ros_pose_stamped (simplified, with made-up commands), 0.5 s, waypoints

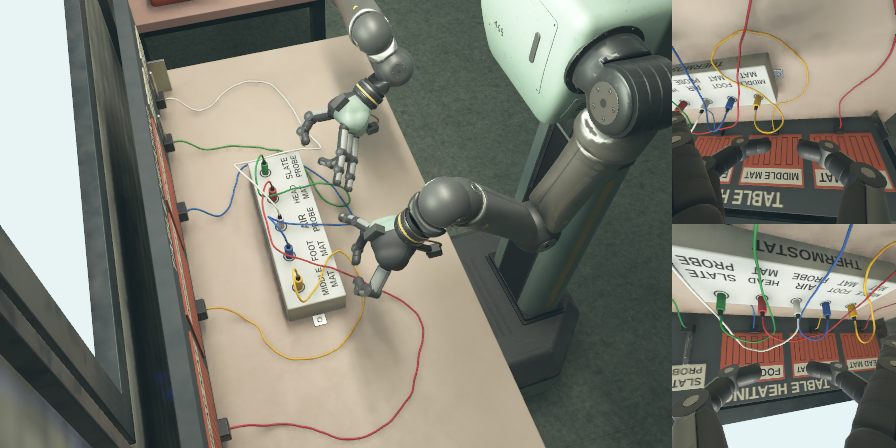R 498 -66 189, 80 20 -56, -24 97 0, 45, tips 0 -32 129, 23 103 129, 0 30 130, -23 103 129. L 513 230 206, 55 -15 -82, 26 96 0, 25, tips 0 22 129, 23 -103 129, 0 -21 131, -23 -103 129. Base. Camera 730 797 1225, -18 -54 -82, -95 32 -1
right_pose: {position: {x: 0.4979, y: -0.0658, z: 0.1888}, orientation: {x: -0.107, y: 0.877, z: 0.059, w: 0.466}}
right_gripper: {position: 0.0449}
right_thumb: {thumb_x: 0.0000, thumb_y: -0.0322, thumb_z: 0.1294}
right_index: {index_x: 0.0230, index_y: 0.1027, index_z: 0.1290}
right_middle: {middle_x: 0.0000, middle_y: 0.0304, middle_z: 0.1302}
right_ring: {ring_x: -0.0230, ring_y: 0.1025, ring_z: 0.1292}
left_pose: {position: {x: 0.5127, y: 0.2297, z: 0.2063}, orientation: {x: 0.127, y: 0.946, z: -0.039, w: 0.295}}
left_gripper: {position: 0.0252}
left_thumb: {thumb_x: 0.0000, thumb_y: 0.0222, thumb_z: 0.1288}
left_index: {index_x: 0.0230, index_y: -0.1032, index_z: 0.1287}
left_middle: {middle_x: 0.0000, middle_y: -0.0207, middle_z: 0.1306}
left_ring: {ring_x: -0.0230, ring_y: -0.1029, ring_z: 0.1286}
base: {forward: 0.0000, left: 0.0000, turn_left: 0.000}

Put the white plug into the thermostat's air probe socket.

right_pose: {position: {x: 0.4976, y: -0.0710, z: 0.2049}, orientation: {x: -0.102, y: 0.876, z: 0.053, w: 0.469}}
right_gripper: {position: 0.0448}
right_thumb: {thumb_x: 0.0000, thumb_y: -0.0327, thumb_z: 0.1293}
right_index: {index_x: 0.0230, index_y: 0.1027, index_z: 0.1283}
right_middle: {middle_x: 0.0000, middle_y: 0.0306, middle_z: 0.1302}
right_ring: {ring_x: -0.0230, ring_y: 0.1022, ring_z: 0.1286}
left_pose: {position: {x: 0.5129, y: 0.2299, z: 0.2067}, orientation: {x: 0.127, y: 0.946, z: -0.039, w: 0.295}}
left_gripper: {position: 0.0250}
left_thumb: {thumb_x: 0.0000, thumb_y: 0.0229, thumb_z: 0.1285}
left_index: {index_x: 0.0230, index_y: -0.1030, index_z: 0.1289}
left_middle: {middle_x: 0.0000, middle_y: -0.0206, middle_z: 0.1306}
left_ring: {ring_x: -0.0230, ring_y: -0.1034, ring_z: 0.1285}
base: {forward: 0.0000, left: -0.0001, turn_left: 0.000}
